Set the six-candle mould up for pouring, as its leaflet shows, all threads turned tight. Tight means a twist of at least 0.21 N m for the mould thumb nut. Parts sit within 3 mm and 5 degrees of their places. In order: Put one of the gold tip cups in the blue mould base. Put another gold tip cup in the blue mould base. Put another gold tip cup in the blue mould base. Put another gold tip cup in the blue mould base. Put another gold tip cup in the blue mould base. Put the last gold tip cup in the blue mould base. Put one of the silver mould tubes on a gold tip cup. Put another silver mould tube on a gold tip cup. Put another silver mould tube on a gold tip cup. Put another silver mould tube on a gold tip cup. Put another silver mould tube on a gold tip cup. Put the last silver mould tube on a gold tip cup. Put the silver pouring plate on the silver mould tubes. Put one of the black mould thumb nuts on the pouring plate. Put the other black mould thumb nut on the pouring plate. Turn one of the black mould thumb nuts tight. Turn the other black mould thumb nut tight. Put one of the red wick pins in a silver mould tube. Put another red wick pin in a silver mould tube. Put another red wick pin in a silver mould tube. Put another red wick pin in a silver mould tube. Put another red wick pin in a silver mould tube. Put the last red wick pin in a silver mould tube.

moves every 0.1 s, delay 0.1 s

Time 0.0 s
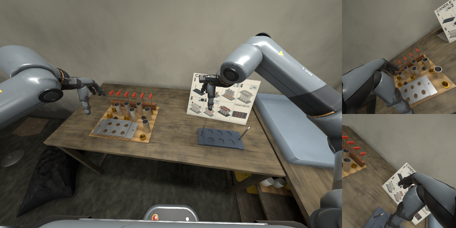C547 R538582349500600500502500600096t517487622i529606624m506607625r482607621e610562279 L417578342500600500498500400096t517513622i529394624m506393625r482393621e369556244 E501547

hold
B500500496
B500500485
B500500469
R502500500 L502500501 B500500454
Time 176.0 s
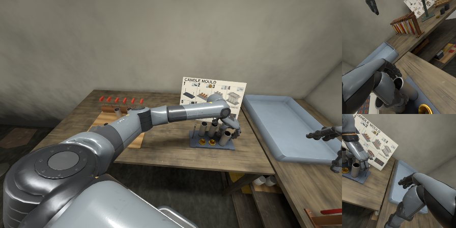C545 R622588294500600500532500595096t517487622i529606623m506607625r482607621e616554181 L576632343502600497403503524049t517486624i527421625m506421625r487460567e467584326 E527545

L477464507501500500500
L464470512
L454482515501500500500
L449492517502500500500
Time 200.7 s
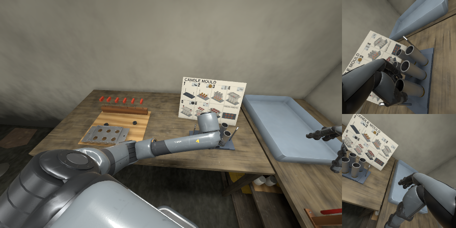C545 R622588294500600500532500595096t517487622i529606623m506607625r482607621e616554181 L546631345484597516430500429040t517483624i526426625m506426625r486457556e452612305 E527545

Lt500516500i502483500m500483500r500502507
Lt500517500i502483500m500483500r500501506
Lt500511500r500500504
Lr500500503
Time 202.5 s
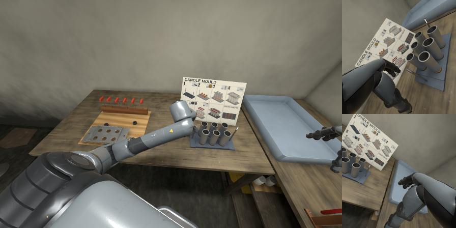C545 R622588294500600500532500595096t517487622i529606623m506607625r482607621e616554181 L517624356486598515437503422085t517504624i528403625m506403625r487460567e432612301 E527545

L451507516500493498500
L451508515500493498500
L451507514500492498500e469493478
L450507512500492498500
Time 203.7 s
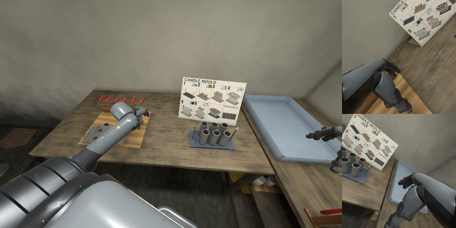C545 R622588294500600500532500595096t517487622i529606623m506607625r482607621e616554181 L450634369495599509469507405085t517504624i528403625m506403625r487460567e398605268 E527545

L448507498500492498500
L449507496500492498500
L449508495499493498500
L449508495499494498500
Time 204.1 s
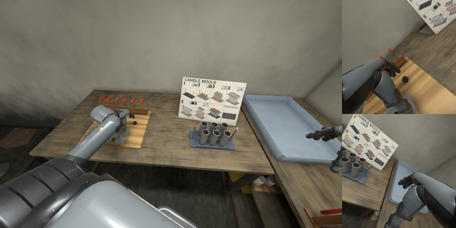C545 R622588294500600500532500595096t517487622i529606623m506607625r482607621e616554181 L427637367498600508480508402085t517504624i528403625m506403625r487460567e394602256 E527545

L448508495500494499500
L448508495500494499500
L451507495500496499500
L455506495500497499500
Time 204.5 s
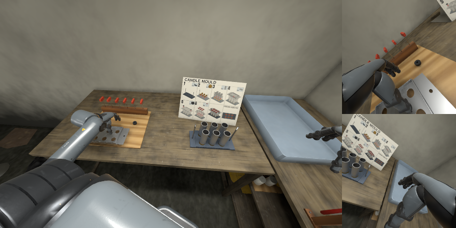C545 R622588294500600500532500595096t517487622i529606623m506607625r482607621e616554181 L405641365500600508489508401085t517504624i528403625m506403625r487460567e392598249 E527545

L466507496
L479509498
L491507499
hold
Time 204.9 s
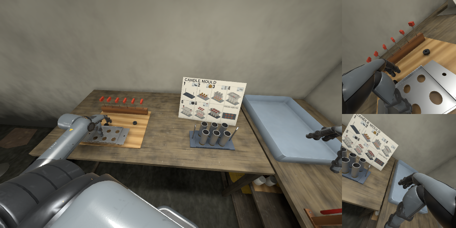C545 R622588294500600500532500595096t517487622i529606623m506607625r482607621e616554181 L392644364501600508491508401085t517504624i528403625m506403625r487460567e390595247 E527545

hold
L500500500500499500500
hold
L500500500
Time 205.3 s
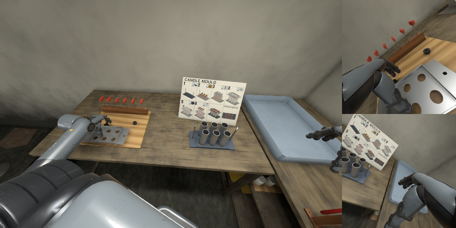C545 R622588294500600500532500595096t517487622i529606623m506607625r482607621e616554181 L391644364501600508492508401085t517504624i528403625m506403625r487460567e390596247 E527545

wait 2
L501507501
L501515502
L501516502
L500513501
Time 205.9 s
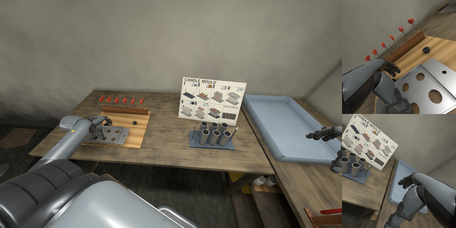C544 R622588294500600500532500595096t517487622i529606623m506607625r482607621e616554181 L392648364501600508492508401085t517504624i528403625m506403625r487460567e391597247 E527545

L500511500
L500510500
L500508500
L500506500
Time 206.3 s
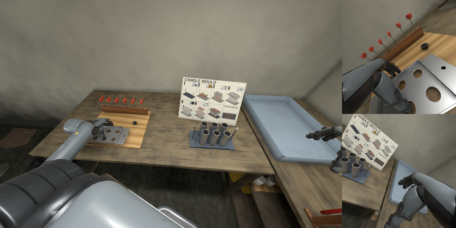C545 R622588294500600500532500595096t517487622i529606623m506607625r482607621e616554181 L392653365501600508492508401085t517504624i528403625m506403625r487460567e392599248 E527545

L500504500
L500502500
hold
hold
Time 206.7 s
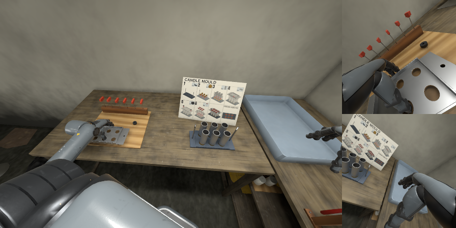C545 R622588294500600500532500595096t517487622i529606623m506607625r482607621e616554181 L392655365501600508492508401085t517504624i528403625m506403625r487460567e392599248 E527545

Lt500498500i500501500m500502500
Lt500496500i500504500m500504500
Lt500496500m500504500
Lt500496500i500503500m500505500
Lt500496500i500503500m500505500
Lt499501500i500503500m500500499
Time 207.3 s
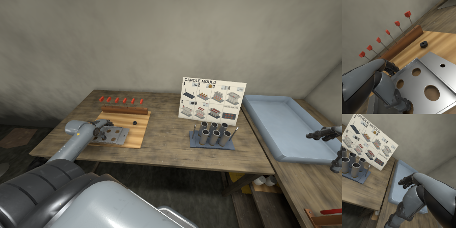C545 R622588294500600500532500595096t517487622i529606623m506607625r482607621e616554181 L392655365501600508492508401077t517501624i528408625m506407624r487460567e393599248 E527545

Lt499500500i500499500
Lt500490501i500502501m500504500r500500499
Lt501480501i500507501m500509500r500500497
Lt501474499i499512500m500513499
L500499500i499511500r500500497
L500494500r500500497
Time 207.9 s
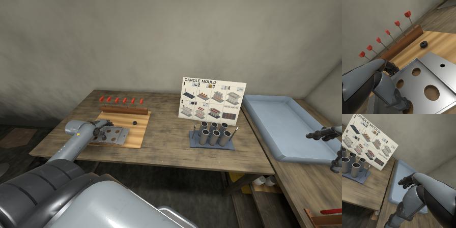C545 R622588294500600500532500595096t517487622i529606623m506607625r482607621e616554181 L392655365501600508492508401073t517497624i528408625m506408624r487459564e392599248 E527545

L500487500
L502478500t501477499r500500497
L507470500r500500497
L520467500
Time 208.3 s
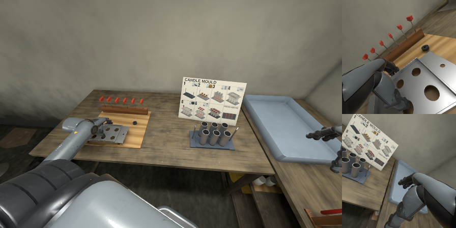C545 R622588294500600500532500595096t517487622i529606623m506607625r482607621e616554181 L393649364501600508492508401073t516497624i528408625m506408624r487459561e392598247 E527545

L534470501r500499497
L544476502
L549482502
L549486501t502477499r500499499
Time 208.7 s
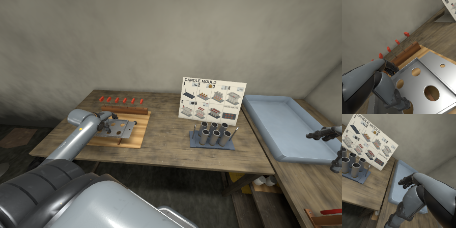C545 R622588294500600500532500595096t517487622i529606623m506607625r482607621e616554181 L408637365500600508492508401073t516497624i528408625m506408624r487459557e392598248 E527545

L549487501
L550487501
L550487502
L550487502e506508524
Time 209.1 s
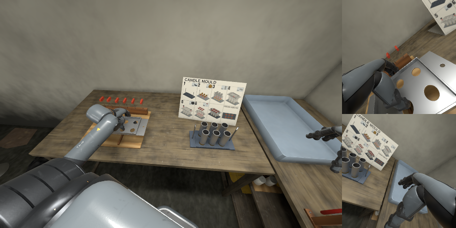C545 R622588294500600500532500595096t517487622i529606623m506607625r482607621e616554181 L430632366500600508492508401073t517497624i528408625m506408624r486458557e395603254 E527545

L549487501
L549487501
L550487501
L550487501500500499500
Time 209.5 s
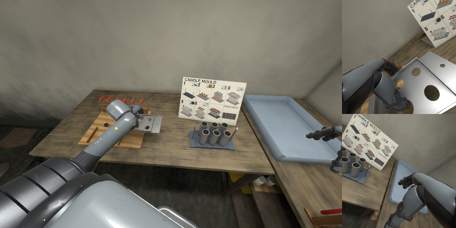C545 R622588294500600500532500595096t517487622i529606623m506607625r482607621e616554181 L452627366500600508492508401073t517497624i528408625m506408624r486458557e399607265 E527545

L550487502
L550487502
L549487501
L549487501
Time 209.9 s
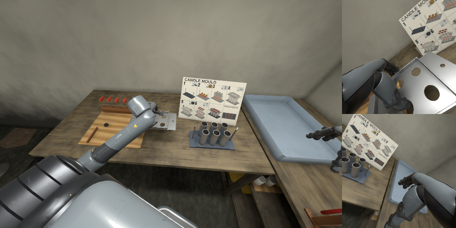C545 R622588294500600500532500595096t517487622i529606623m506607625r482607621e616554181 L474622367500600508492508401073t517497624i528408625m506408624r486458557e408610280 E527545

L549487501
L550487501
L550487501
L549487502e537496529
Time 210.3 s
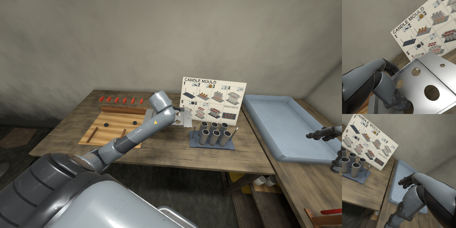C545 R622588294500600500532500595096t517487622i529606623m506607625r482607621e616554181 L496617368500600508492508401073t517497624i528408625m506408624r486458557e423612295 E527545

L548487502e538494527
L549486501e541493524
L550486501e542491520
L550487501500500499500e543489518
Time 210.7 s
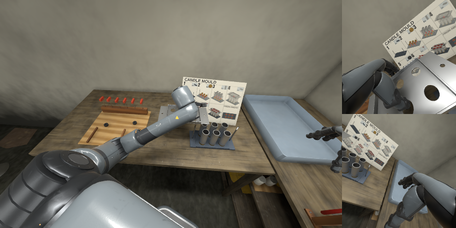C545 R622588294500600500532500595096t517487622i529606623m506607625r482607621e616554181 L518611368500600508492508401073t517497624i528408625m506408624r486458557e440610307 E527545

L550487501e542487515
L549487501
L549488502
L550493501
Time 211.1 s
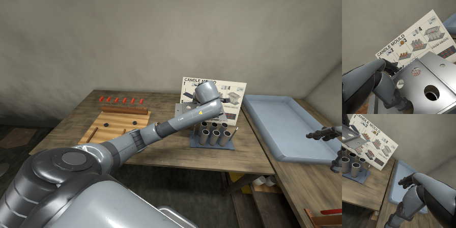C545 R622588294500600500532500595096t517487622i529606623m506607625r482607621e616554181 L540607369500600508492508401073t517497624i528408625m506408624r486458557e460604313 E527545

L549499501
L541509501
L531517501e516490502
L517520500e503493505
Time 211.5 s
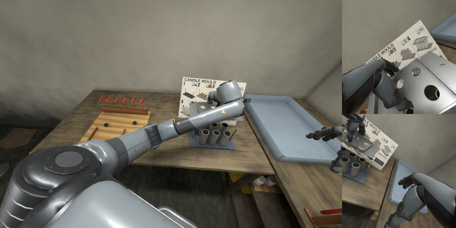C545 R622588294500600500532500595096t517487622i529606623m506607625r482607621e616554181 L559609370500600508492508401073t517497624i528408625m506408624r486458557e476597314 E527545

L505518501e497499503
L500511500e497502500
hold
hold
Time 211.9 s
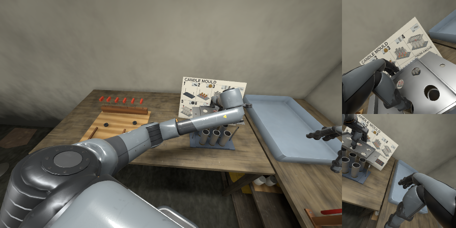C545 R622588294500600500532500595096t517487622i529606623m506607625r482607621e616554181 L563615370500600508492508401073t517497624i528408625m506408624r486458557e477595315 E527545

hold
hold
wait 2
L499499491
L498501481499500501500
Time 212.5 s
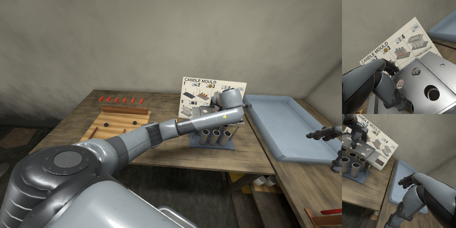C545 R622588294500600500532500595096t517487622i529606623m506607625r482607621e616554181 L563615370501600508492509401073t517497624i528408625m506408624r486458557e477596315 E527545

L497504473
L497507470498500501500
L498511478
L499512489
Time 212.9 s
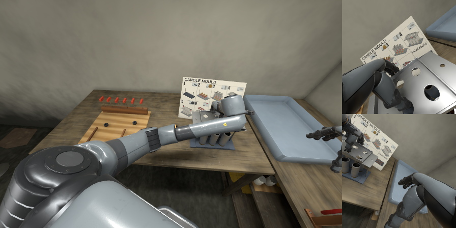C545 R622588294500600500532500595096t517487622i529606623m506607625r482607621e616554181 L562617359500600507492507401073t517497624i528408625m506408624r486458557e475600312 E527545

L499507497
hold
L500499500
hold
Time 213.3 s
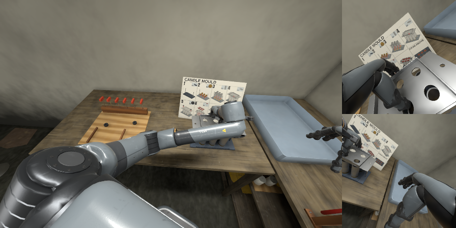C545 R622588294500600500532500595096t517487622i529606623m506607625r482607621e616554181 L561621357499600507492507401073t517497624i528408625m506408624r486458557e474602311 E527545

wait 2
L500498500
L501498500
hold
L500500500
L500501500
